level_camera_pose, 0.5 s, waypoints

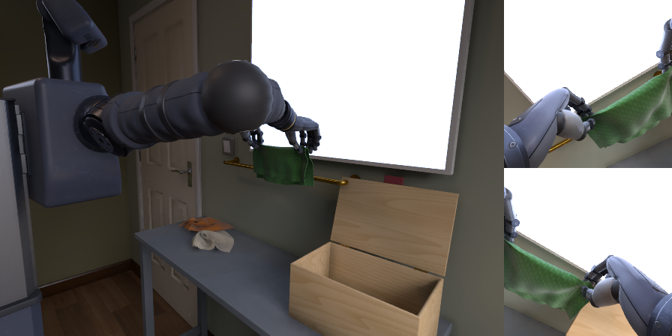R 148 76 849, 26 86 44, 64 -49 59, 0, tips 16 42 123, 21 57 125, 5 56 125, -12 51 120, -27 54 109. L 20 76 989, 45 86 23, -64 49 -59, 1, tips 16 -41 122, 21 -56 125, 4 -58 125, -12 -52 121, -28 -55 109. Camera 506, 0 15 99, 100 -1 0
R537519462526586544564451559000t500500500i500500500m500500500r500500500l500500500 L505519497545586523436549441001t500500500i500500500m500500500r500500500l500500500

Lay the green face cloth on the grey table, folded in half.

R524530460518591536568462563000t501509497i500492497m500497499l500501500 L492530495537592515432538438000t500494498i499507497m500502499r500499500l500499500
